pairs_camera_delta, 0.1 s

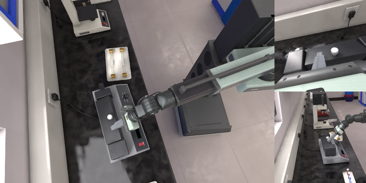R -116 180 823, -67 47 57, -32 -88 35, 0. Camera 1855, 0 -37 -93

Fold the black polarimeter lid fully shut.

position x=+7 y=+1 z=+8 rotation rx=+0.7 ry=+2.3 rz=-0.9
